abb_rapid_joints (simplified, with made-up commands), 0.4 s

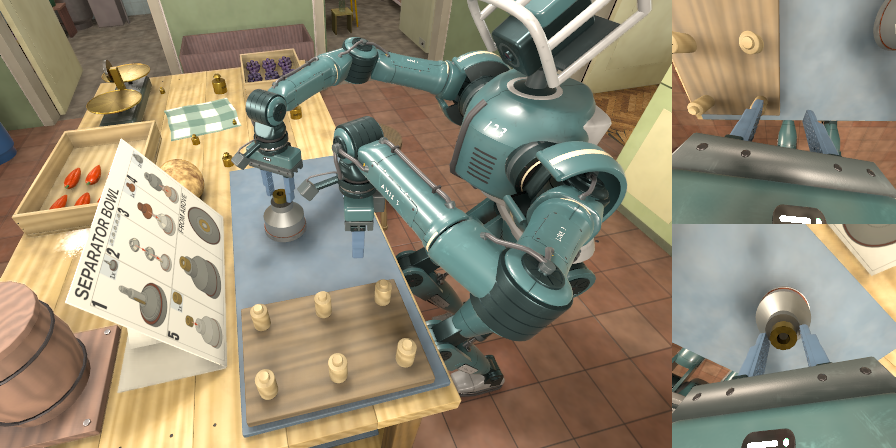R joints 107 4 -103 56 111 -89 -7, 556 -10 125, 0 1 -100, 84 -55 0, 44. L joints 108 48 -88 110 106 -101 58, 408 193 161, 0 2 -100, -11 -99 -2, 57. Torso joints 246. Base. Camera 486 682 676, -6 -72 -69, -99 11 -3
T_ROB_R: MoveAbsJ [106.8,3.9,-103.2,55.9,110.8,-89.2,-6.9], v10, fine, tool0;
T_ROB_R: g_MoveTo 43.9;
T_ROB_L: MoveAbsJ [108.2,47.9,-88.2,110.2,106.4,-100.7,57.7], v10, fine, tool0;
T_ROB_L: g_MoveTo 56.8;
Set_torso [246.4];
Set_base [0.0,0.0,0.0];

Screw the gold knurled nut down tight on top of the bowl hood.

T_ROB_R: MoveAbsJ [104.9,3.9,-99.3,55.3,107.0,-91.6,-57.7], v40, fine, tool0;
T_ROB_L: MoveAbsJ [108.3,47.9,-88.2,110.1,106.5,-100.8,57.7], v10, fine, tool0;
Set_base [-0.1,0.0,0.0];
